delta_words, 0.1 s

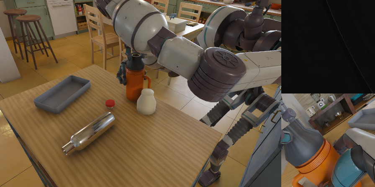R -5 468 759, 35 40 -85, -92 0 -38, 88, tips 22 7 154, 30 118 157, 6 112 155. L -2 335 751, 0 100 0, -76 0 -65, 48, tips 21 -22 153, 34 -89 155, 9 -92 155. Base. Camera 581, 3 60 80, 100 -5 0

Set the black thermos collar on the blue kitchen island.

R right 0 close 15t503538496i500489502m500486499 L right 0 ccw 23 close 19t502470493i498512497m499513496 B500500500
